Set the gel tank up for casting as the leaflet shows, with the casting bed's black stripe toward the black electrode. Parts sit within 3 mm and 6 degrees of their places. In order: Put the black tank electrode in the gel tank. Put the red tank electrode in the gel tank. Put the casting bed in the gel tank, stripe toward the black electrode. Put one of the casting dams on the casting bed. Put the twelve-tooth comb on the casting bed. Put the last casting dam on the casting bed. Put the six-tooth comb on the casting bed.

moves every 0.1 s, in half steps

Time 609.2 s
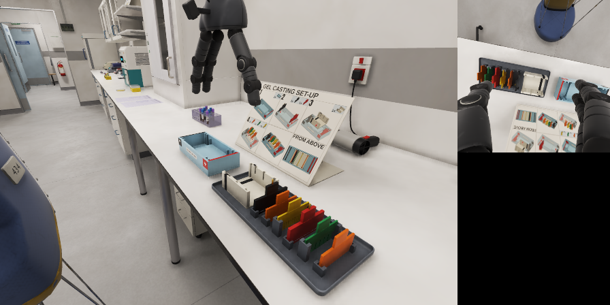C525 R496520374500600500436500577152t500408677i515590678m485590678e486429263

R496498500
B500503500
B502511500
B503523500
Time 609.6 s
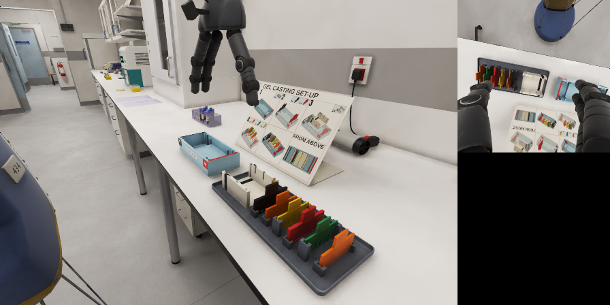C525 R494520376500600501436499577152t500408677i515590678m485590678e485429265

B505534500
B506543499
B507552499
B508559500
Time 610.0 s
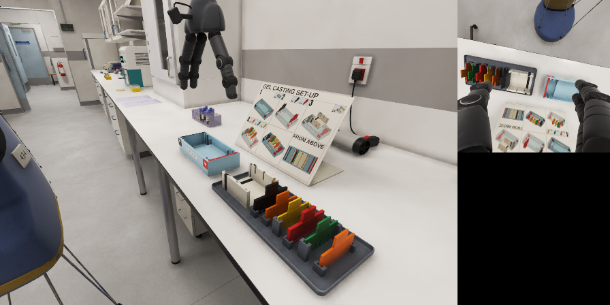C525 R483520393500600500436500577152t500408677i515590678m485590678e475429280

B509564500
B509566499
B509567499
B509566500
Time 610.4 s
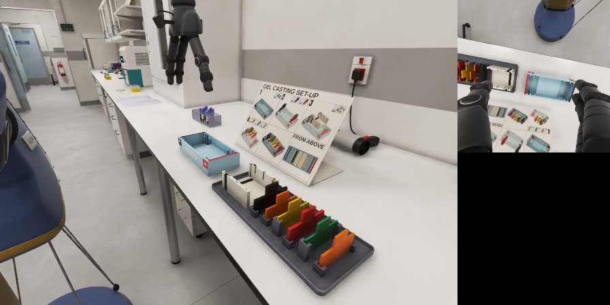C525 R468520417500600500436500577152t500408677i515590678m485590678e460429303

B508562500
B507556500
B507549500
B506538500
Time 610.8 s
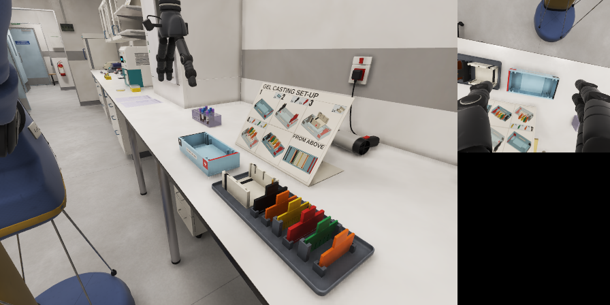C525 R456520437500600500436500577152t500408677i515590678m485590678e448429323

B504527500
B502517500
hold
R496496500
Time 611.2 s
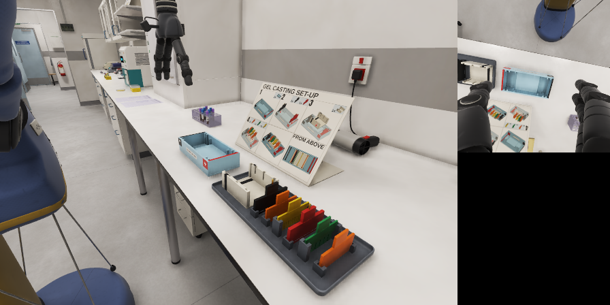C525 R453520441500600500436500577152t500408677i515590678m485590678e443429330

hold
hold
hold
hold
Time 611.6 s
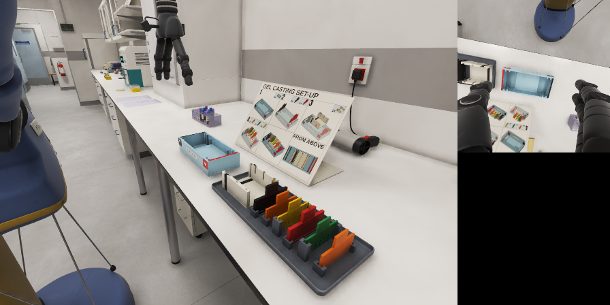C525 R453520442500600500436500577152t500408677i515590678m485590678e443429330

hold
hold
R507504491t500505500i500495500m500495500e491496489
R518510479t500509500i500491500m500491500e482492478
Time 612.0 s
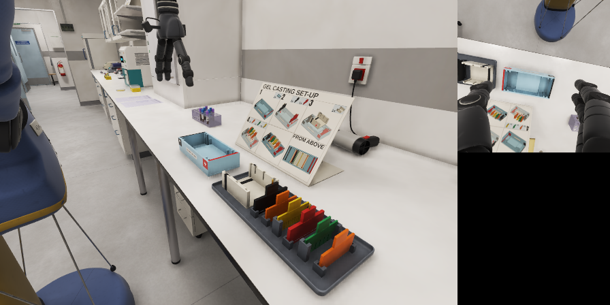C525 R455521440500600500437500577152t500411677i515587679m485587679e442429330

R533518462t500511500i500489500m500489500e493508465
R546526449502502500500t500510499i500489499m500489499
R561536439502504500500t500508500i500489500m500489500
R565538435t500507500i500489500m500489500e496518450
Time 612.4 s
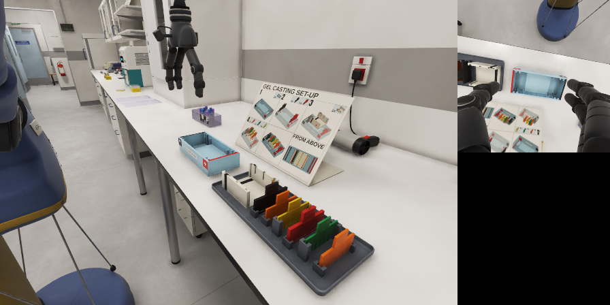C525 R466527429499600501438498578127t500424677i515573678m485573678e443433320

R563536435500504500500t500506500i500488500m500488500e490514453
R561534435500504498500t500506500i500489500m500489500
R565538433500504498500t500507500i500489500m500489500e502528454
R568538431500504498500t500508500i500488500m500488500e491516461
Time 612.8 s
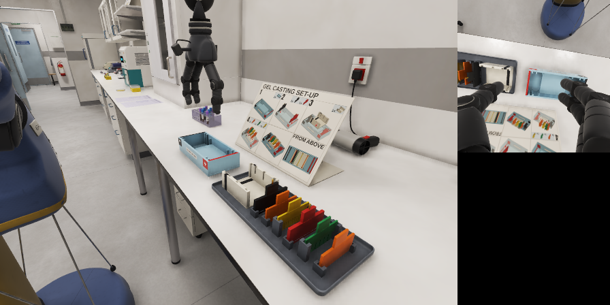C525 R481536414498600502440497580106t500431677i515560678m485560678e442437311

R566536431500506498500t500508500i500488500m500488500e497522462
R563536433500504498500t500509500i500488500m500488500e509534461
R563538435500504498500t500509500i500488500m500488500e501522468
R565538433500504498500t500509500i500488500m500488500e492506477
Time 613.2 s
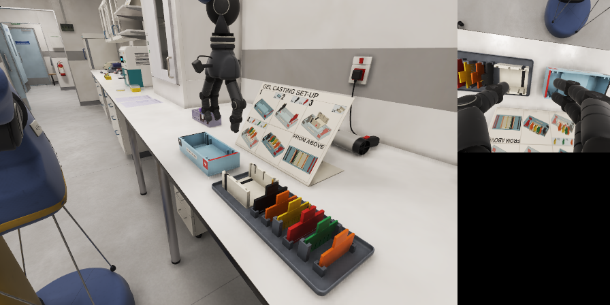C525 R495545400497600504442495582081t500442677i515545678m485545678e442442303

R565536433500504498500t500509500i500488500m500488500e498512478
R565536433500504498500t500509500i500488500m500488500
R568538431500504498500t500511500i500488500m500488500
R568538431500504498500t500512500i500487500m500487500
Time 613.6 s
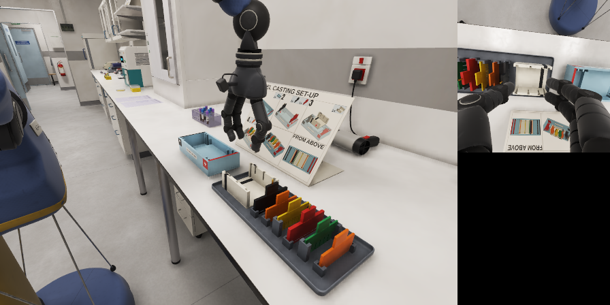C525 R510553385497600505444494583055t500454677i515531678m485531678e442446297

R565538433500504498500t500512500i500487500m500487500
R561540437500504498500t500512500i500493500m500493500
R552540446t500513500i500494500m500494500
R541542457t500513500
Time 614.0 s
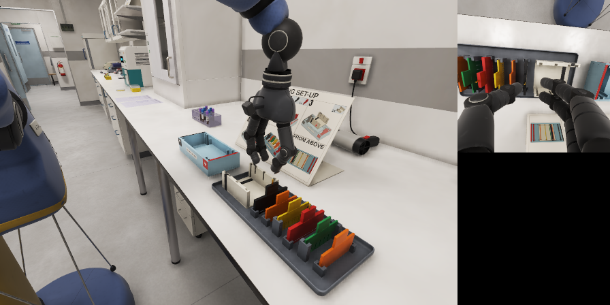C525 R523563373497600506446493584030t500469677i515521678m485521678e446453293

R524534474t500513500i500497500m500497500
R509526487t500506498i500494498m500494498
R500514496t500503500i500499500m500499500
R498504500t500502500
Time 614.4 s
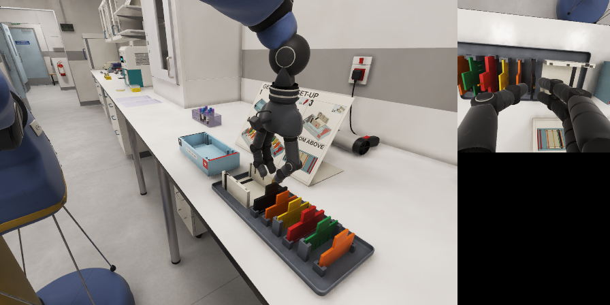C525 R526569370497600506446494584017t500477676i515517678m485517678e448457292

R498500502
Rt500502500i500501500m500501500
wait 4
R494494502
hold
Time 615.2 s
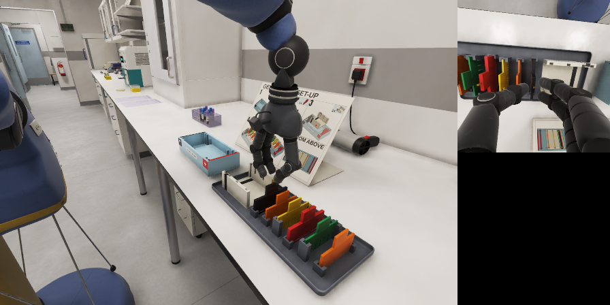C525 R526569370498600506446494584017t500479677i515518678m485518678e448457292

R496494502
hold
hold
R496498502
R500510504500502500500
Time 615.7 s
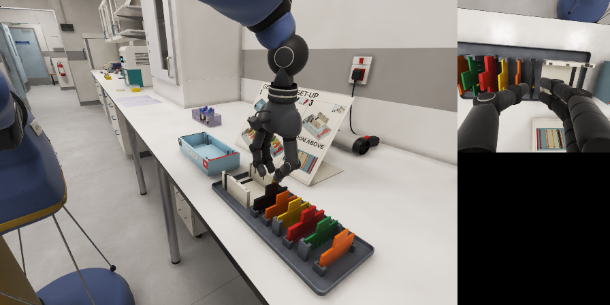C525 R525569371498600506446494584017t500479677i515518678m485518678e448457292

R504522504500502502500
R504530504t500504499i500497499m500497499
R500530502t500504500i500497500m500497500
R496524500t500505500i500495500m500495500
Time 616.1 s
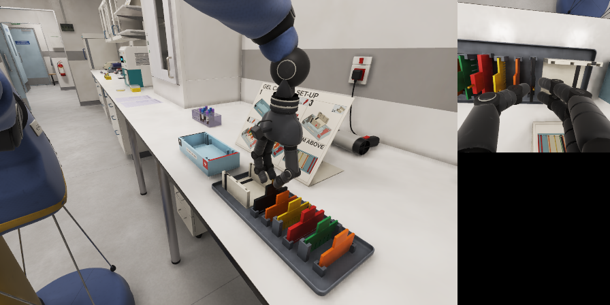C525 R527575371496600505447494585012t500482676i515517678m485517678e451459293

R494518500t500504500
R496508500t500505500i500496500m500496500
Rt500505500i500495500m500495500
Rt500501500i500499500m500499500
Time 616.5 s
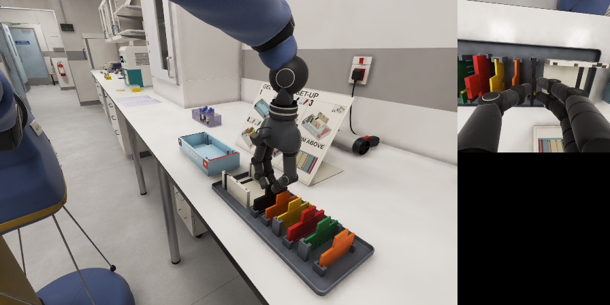C525 R526578371497600505447494585005t500486677i515513678m485513678e452461293

Rt500507497i500494498m500494498
Rt500514493i500489495m500489495
R498482500t500519490i500486493m500486493
R498462502t500518491
R496436504t500518491i500485494m500485494
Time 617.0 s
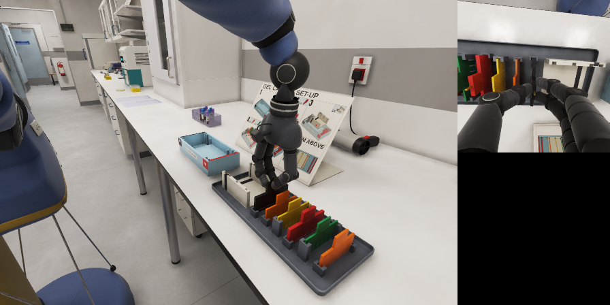C525 R527574371497600506447493585002t500487676i515512677m485512677e451459293

R491420507
R482420523
R471430542
R459452565
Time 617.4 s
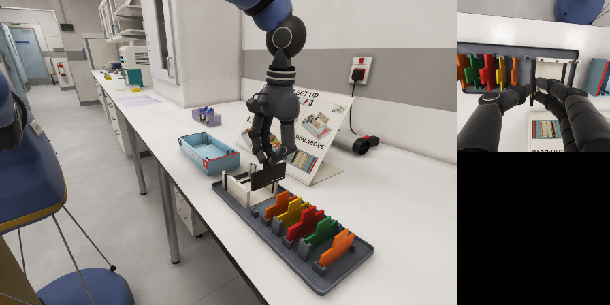C525 R523559376497600506447494585002t500487676i515512678m485512678e446451296

R447472582
R443490590
R441498590
R441500590
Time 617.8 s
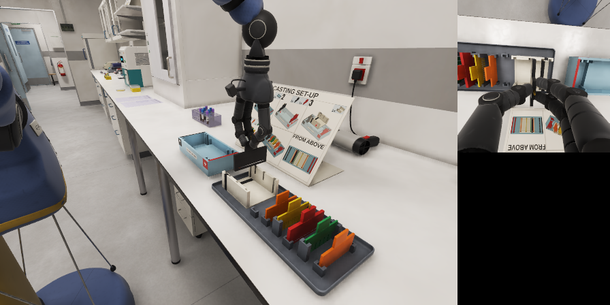C525 R512556394497600505447495585002t500487676i515512678m485512678e448447304

R441500590
R441500590
R441502592
R441502592
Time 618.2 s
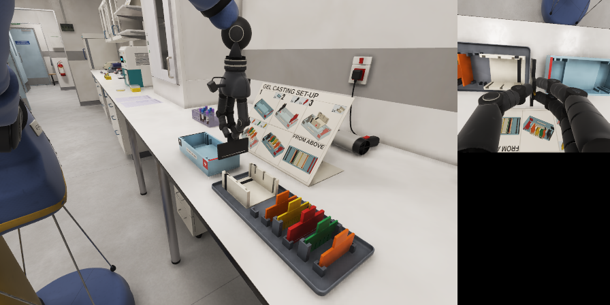C525 R500557413497600504447495585002t500487676i515512678m485512678e451443314

R441500592
R441500592
R441500590e538516549
R441502592e546526550
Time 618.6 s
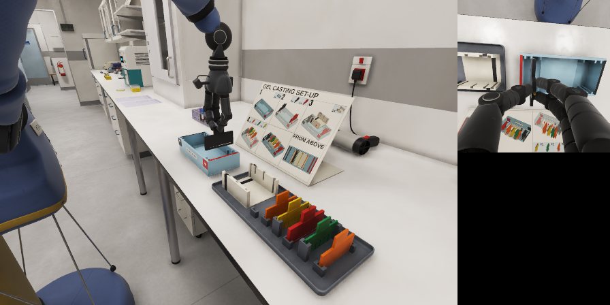C525 R488557433497600504447495585002t500487676i515512678m485512678e455441327

R443502592e550532552
R441500592e541524561
R439500591e543530566
R439502589e539526569
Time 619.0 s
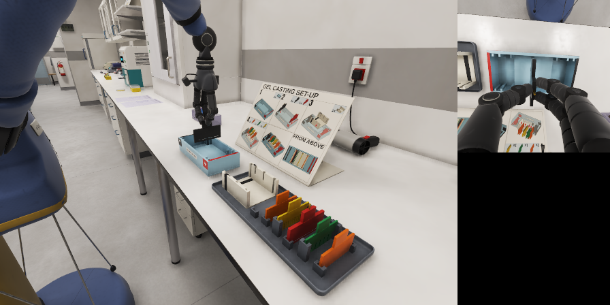C525 R476558452497600504447495585002t500487676i515512678m485512678e464445342

R443502588e540532573
R448502580e531522569
R454504569e517510562
R466502549e507502545
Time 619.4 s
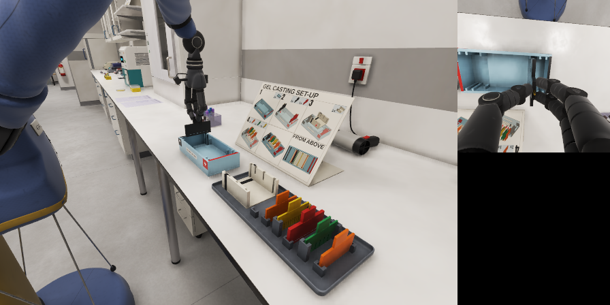C525 R465560469497600505447495585002t500487676i515512678m485512678e469447358

R478502530e504504526
R487502515e505506512
R493502509e508508507
Re512516501
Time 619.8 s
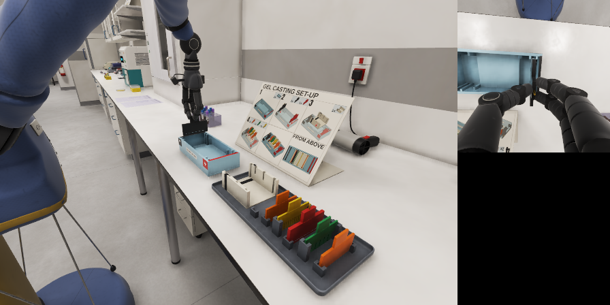C525 R462561474497600505447494585002t500487676i515512678m485512678e469447362

Re514520499
R496498500
R496498500
hold
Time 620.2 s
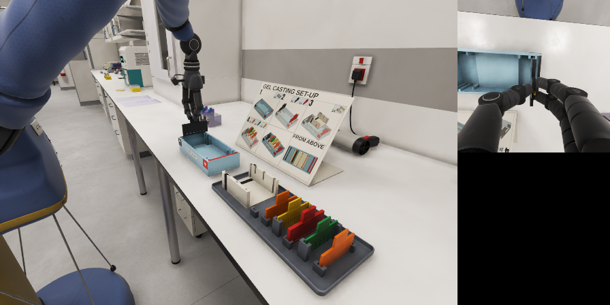C525 R462561474497600505447494584002t500487676i515512678m485512678e471449362

hold
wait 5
R496498500
R494502496502500500500
R494506494504500502500
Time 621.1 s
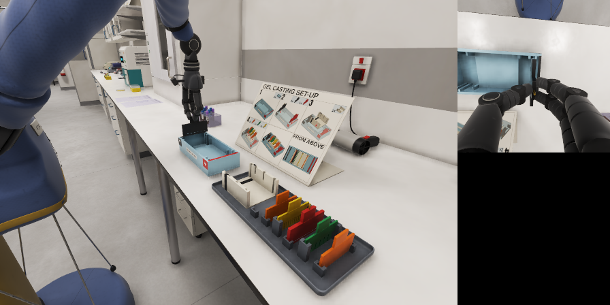C525 R462561474497600506447493584002t500487676i515512678m485512678e471450361

R496506496
R496508498
R496508502
R496508502
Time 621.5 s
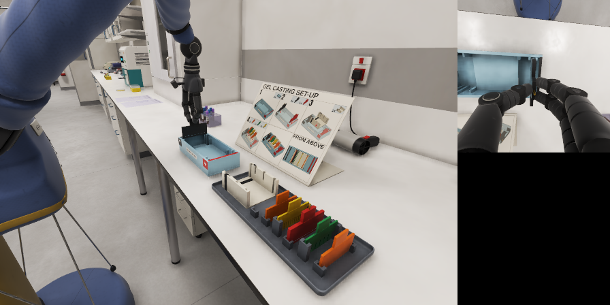C525 R462564473495600507447492584002t500487676i515512678m485512678e472452360

R496508500
R496510500
R498508500
R498508500
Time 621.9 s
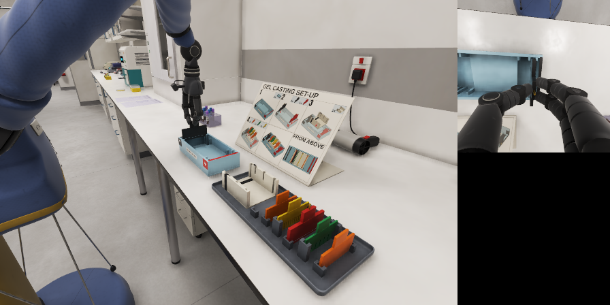C525 R462566473495600507447492584002t500487676i515512678m485512678e473452360

R496508500
R496508500e512516501
R496508500
R498510500
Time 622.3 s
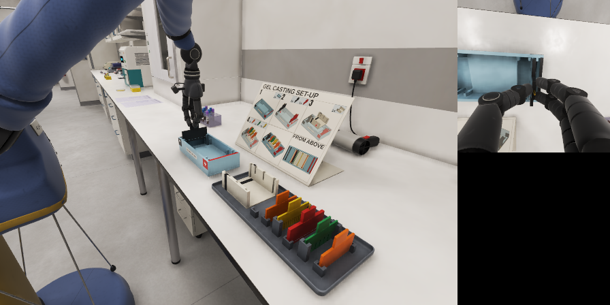C525 R462568473495600507447492584002t500487676i515512678m485512678e474454361

R498508502
R498508502
R496508500
R496508500
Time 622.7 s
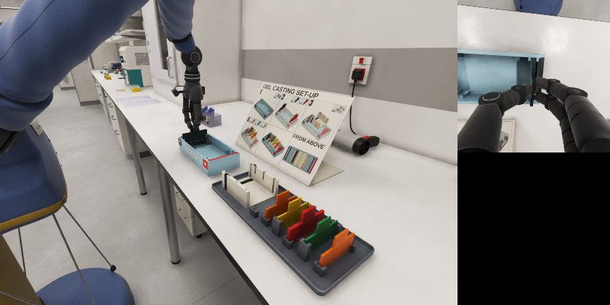C525 R462571473496600507447492584002t500487676i515512678m485512678e475455362

R498508500
R498508500
R496508500
R496508500
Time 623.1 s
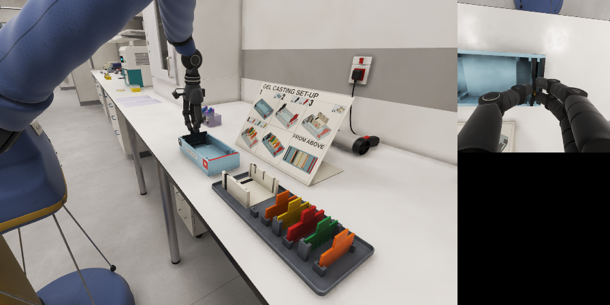C525 R462573473495600507447492584002t500487676i515512678m485512678e476456362

R496508500
R496508502
R498508502
R498508500
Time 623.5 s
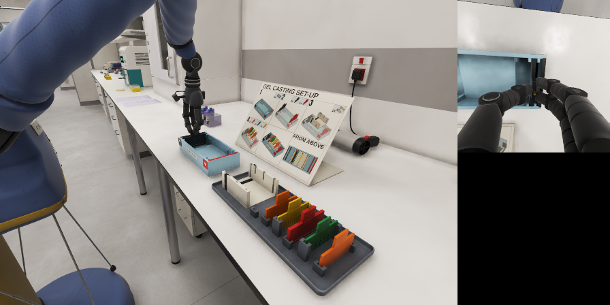C525 R462576473496600507447492584002t500487676i515512678m485512678e476457363

R496504500
R496500500
hold
hold
Rt500510495i500491496m500491496
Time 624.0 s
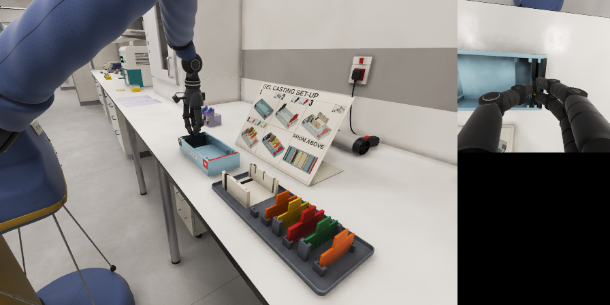C525 R462577473496600507447492584002t500487676i515512678m485512678e477458363

R498496500t500502499i500498499m500498499
Rt500499500i500501500m500501500
Rt500498500i500503500m500503500
Rt500497500i500504500m500504500
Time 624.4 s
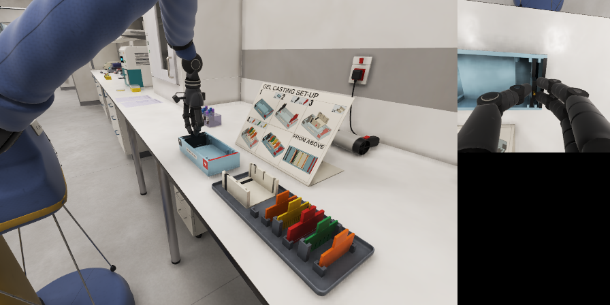C525 R462576473496600507447492584007t500485676i515514678m485514678e476457363

Rt500496500i500505500m500505500
Rt500496500
R496494500
R496482500
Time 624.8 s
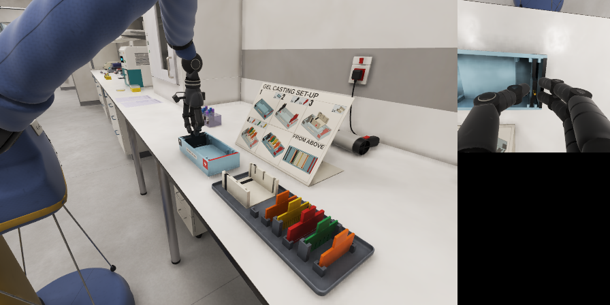C525 R462576473496600507447492584015t500481676i515518678m485518678e476457363

R498464498
R505446486t500499500e490488473
R516438471e487490457
R532446448e489496437
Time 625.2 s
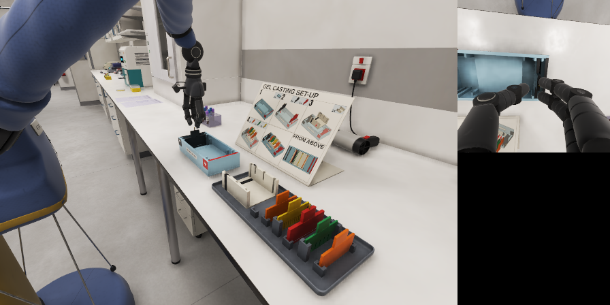C525 R465565469496600507447491584017t500480676i515519678m485519678e474454357

R544462429e492504423
R551480416e497516415
R553496414e498524418
R553502412e496528419
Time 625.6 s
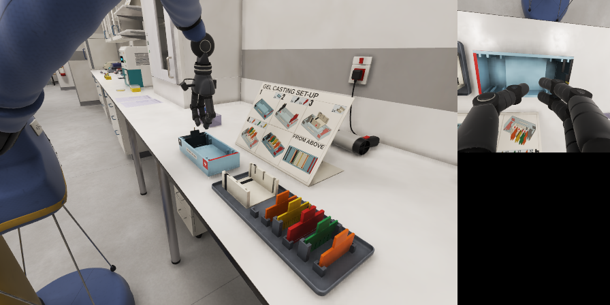C525 R476562451495600508447491584017t500480676i515519678m485519678e472457338

R553500412
R553500412e477504430
R553500412496500498500e463482437
R551500412e463484441
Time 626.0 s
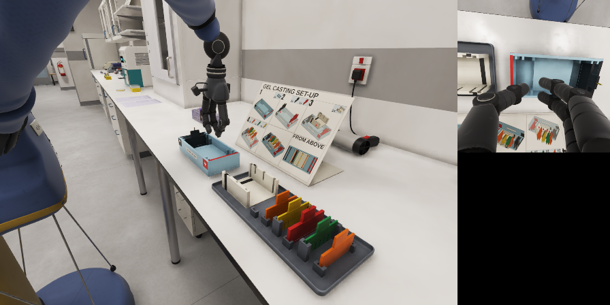C525 R488563432495600507447491584017t500480676i515519678m485519678e467458322

R553500412e471500440
R555500410e468494445
R555502410e468492451
R555500410e463484459
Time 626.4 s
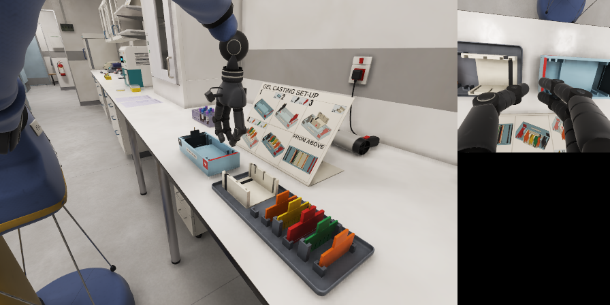C525 R500564413495600507447491584017t500480676i515519678m485519678e460457309

R553500410e469492461
R553498412e477502462
R553500410e472490472
R555500410e474488478
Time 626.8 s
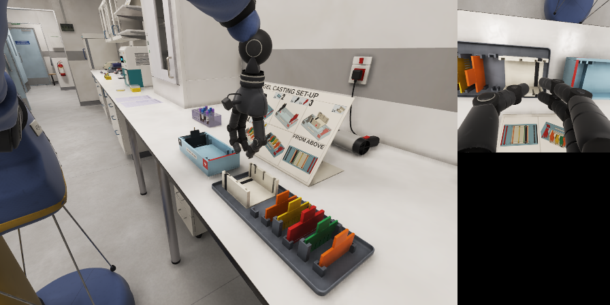C525 R512564393495600507447491584017t500480676i515519678m485519678e453456300

R553498410496500496500
R555500410
R555500410
R555500410e484484499
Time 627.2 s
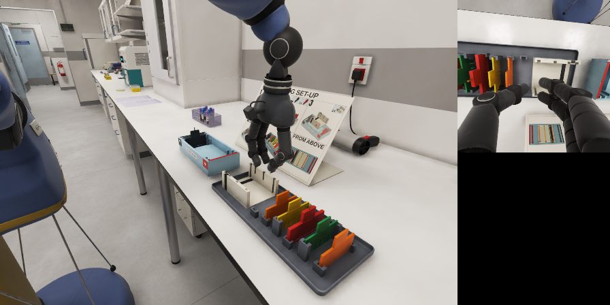C525 R524565374496600507447492584017t500480676i515519678m485519678e449457293

R553500412e483474507
R553496410
R551500412
R548506420
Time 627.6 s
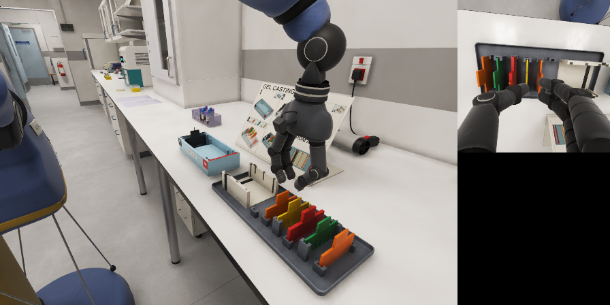C525 R536566355496600507447492584017t500480676i515519678m485519678e446454292

R539510435
R526510454
R514510475
R505508488
